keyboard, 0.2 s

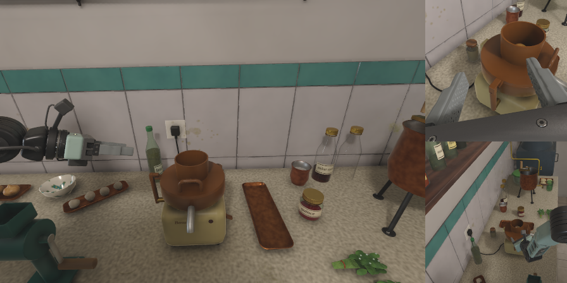R -233 222 446, 79 37 50, 60 -23 -77, 69. Camera 541, -1 42 91, 100 2 0

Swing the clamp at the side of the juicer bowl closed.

> a1 r4 k1 e1 z29
